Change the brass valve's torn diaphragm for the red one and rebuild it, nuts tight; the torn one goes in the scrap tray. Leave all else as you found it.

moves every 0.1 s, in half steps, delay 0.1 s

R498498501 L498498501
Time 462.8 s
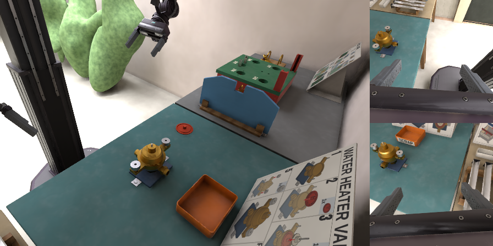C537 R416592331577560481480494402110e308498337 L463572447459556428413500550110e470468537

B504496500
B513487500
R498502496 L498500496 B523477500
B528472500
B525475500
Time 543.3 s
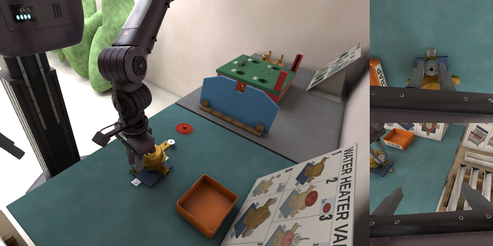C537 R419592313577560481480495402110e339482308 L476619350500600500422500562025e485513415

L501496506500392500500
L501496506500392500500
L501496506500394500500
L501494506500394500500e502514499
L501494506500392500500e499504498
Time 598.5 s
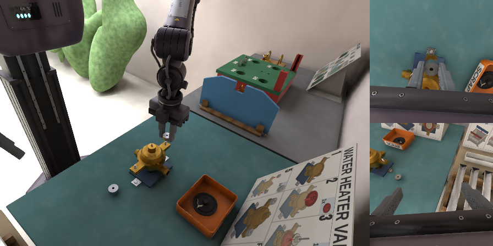C537 R419592313577560481480495402110e338482308 L496615377500600500588500453025e500518446

hold
L498510501
L498520501
L498522501
L499520503
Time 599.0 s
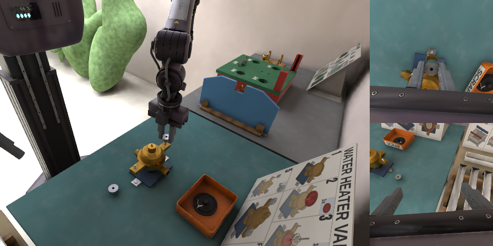C537 R419592313577560481480495402110e338482308 L496617377499600500589500454025e500519445

L499522503
hold
hold
L499504503
L499490503
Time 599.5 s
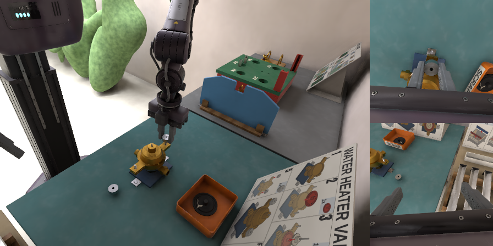C537 R419592314578560481480495402110e338482308 L496617377500600500589500455025e500520445

L499486503
hold
hold
hold
L501508502
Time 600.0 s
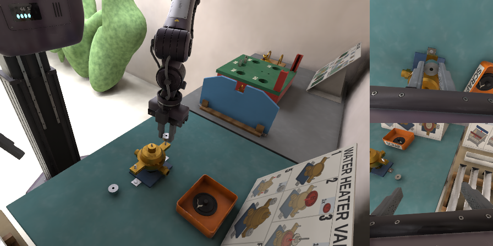C537 R419592313577560481480495402110e338482308 L495615377500600500589500454025e500519446

L501518502
L499520503
L499520503
L499522503
hold
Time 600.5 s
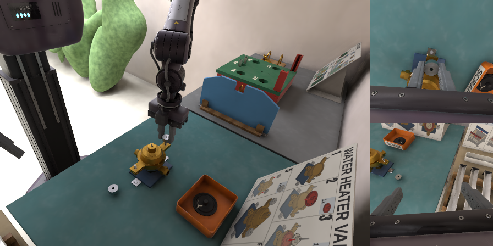C537 R419592314578560481480494402110e338482308 L496617377500600499589500454025e500520445

hold
hold
L500502504500544500500e499484489
L500502504500588500500
L500502504500602500500
